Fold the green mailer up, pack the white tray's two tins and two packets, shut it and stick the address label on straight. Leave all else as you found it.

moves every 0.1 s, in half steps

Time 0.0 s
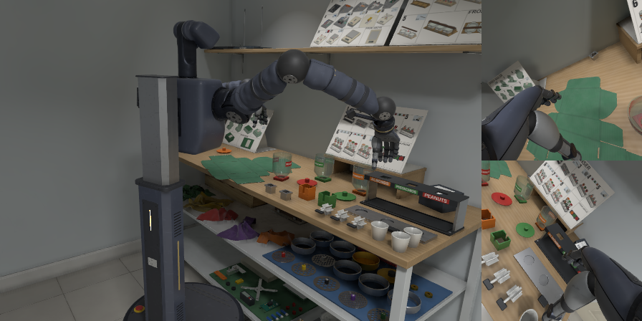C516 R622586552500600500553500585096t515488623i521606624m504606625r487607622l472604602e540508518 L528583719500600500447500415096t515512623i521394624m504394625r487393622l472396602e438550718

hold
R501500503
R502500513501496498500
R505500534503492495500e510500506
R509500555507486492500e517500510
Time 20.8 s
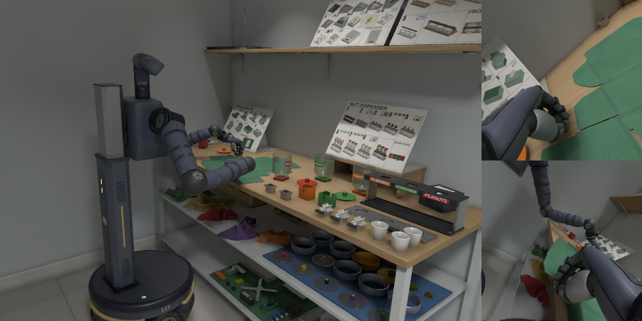C516 R488645682477586545461450577004t515537624i521556625m504556625r488557622l472559609e460619585 L502643794525596513415528455002t515461624i521445625m504444625r487443622l472441609e393630779

Li500498500
Lt500503501
R502500501 Lt500504501
R503500502500502500500
Lt500505501
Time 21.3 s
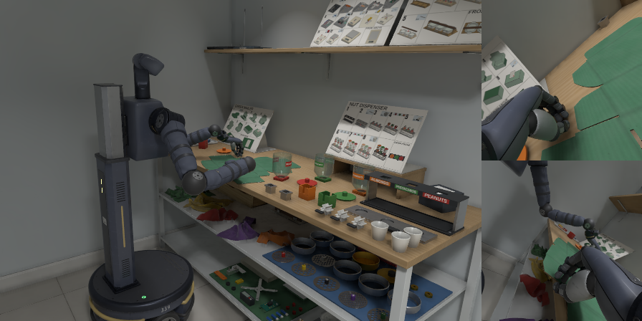C516 R488645683478586545462450578006t515536625i521557625m504557626r488557622l472559609e460619585 L502643794525596513415528455003t515461624i521443625m504443626r487443622l472441609e393630779

hold
hold
R504498509 L497508493t500505501
R509494517 L492508486t500506501
R511492521 L490508482501500503500
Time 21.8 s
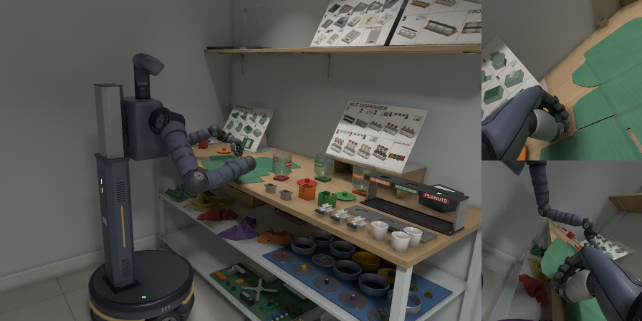C516 R489644684478586545462450578005t515536625i521557625m504557626r488557622l472559609e462620586 L501644793525596513415528455002t514461623i521443625m504443626r487443622l472441609e392631779

R509492520 L485506482t501508502
R504496512t497502499 L470506484499498502500
R498498503501500498500t494504499 L452506495500494500500t501508502
R493500500t492505499 L443508498500492500500
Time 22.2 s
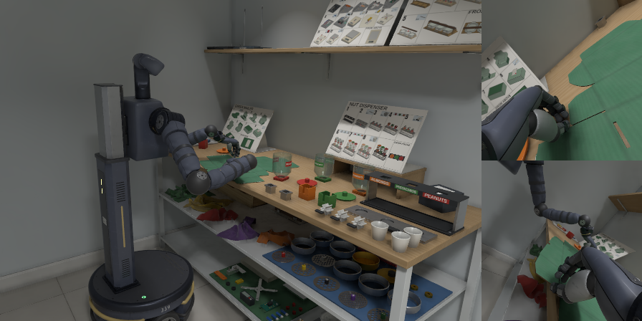C516 R490643686477587545462450578009t519533625i521557625m504557626r488557622l472559609e464620587 L495643790525596514416528454003t516461624i521443625m504443626r487443622l472441609e388634779

R493500500t492506498 L441508497499492502500t500509502
R493500500 L442506496501494503500
R493500500t495506498 L444506497501494503500t500509503
R486502501t496506498 L445508502499494502500e454508510
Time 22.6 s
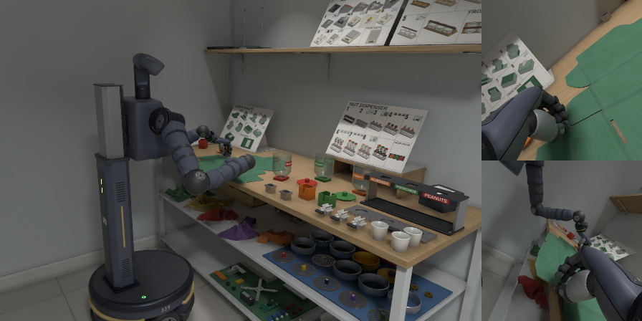C516 R488643686478587545462450578006t514536624i521557625m504557626r488557622l472559609e462620586 L483643790524596516419528449004t516462624i521443625m504443626r487443622l472441609e378637779

R479504504 L444508508499494502500t499509502e451504512
R478504510 L443508513e450506510
R479502515t501500500 L443508513498496503500e449506507
R480500518t502499501 L443508513498494503500t497509502
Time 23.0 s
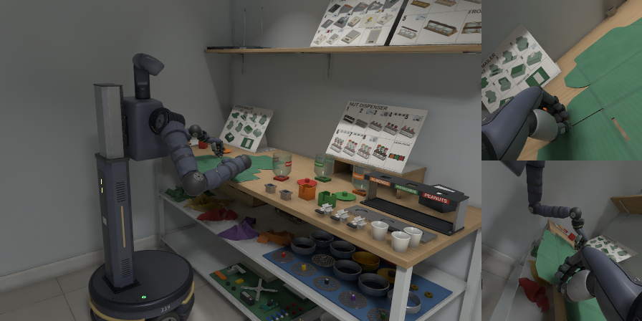C516 R483644688478586545462450578001t511541623i521557625m504557626r488557622l472559609e461620586 L471643792523596516420528446005t517463624i521443625m504443626r487443622l472441609e368638781

R483500517t502498501 L443508513
R484500516t502498501 L449508511501496503500t496509502
R486500515t502498500 L457508509501496503500
R488500512t502499500 L469508509
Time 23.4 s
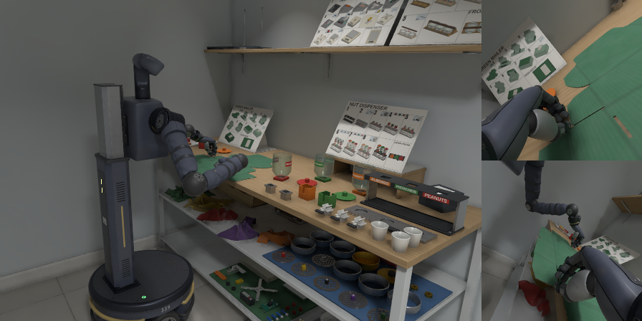C516 R480644691478587545462450578004t514538624i521557625m504557626r488557622l472559609e461621586 L461643794522596517422528444005t516463625i521443625m504443626r487443622l472441609e358638782

R493500508t502499500 L478508505499498502500t496509501
L486508503
Lt496509501
hold
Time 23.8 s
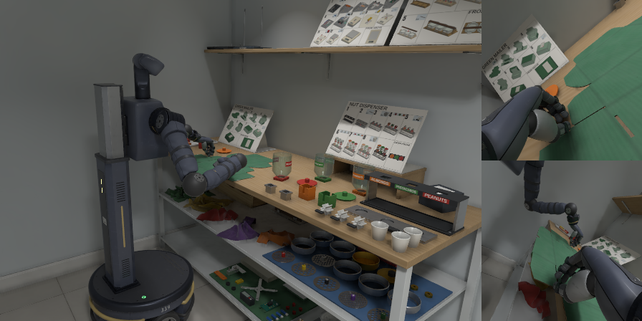C516 R479644692478586545462450577005t515537624i521557625m504557626r488557622l472559609e461621587 L458643795522596516423528443006t515464624i521443625m504443626r487443622l472441609e355638783

hold
R501462494499504502500 L499468506501504503500t496508502
R509430493497508501500e517464483 L498436503501508503500
R524442522493518503500t499500500e537466497 L491446480500520504500t500498500
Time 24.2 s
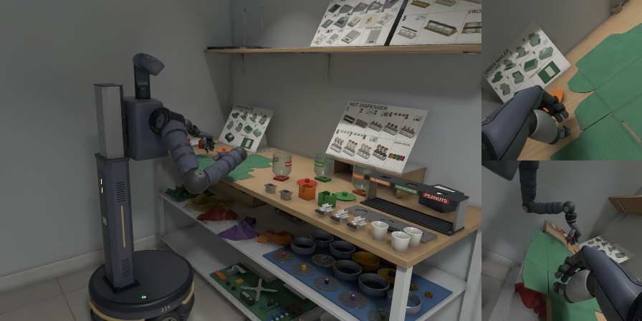C516 R480634692480587545466451580005t516537624i521557625m504557626r488557622l472559609e462618585 L457635794522596516420527447013t512471626i521443625m504443626r487443622l472441609e358636786

R543470554491530507500e552478517 L482480456500532507500t503493499
R553482567491534507500e558484528 L478498447499536509500
R554486570491536507500 L476502446499536509500t502495499
R554488570493538508500 L476502446499536509500
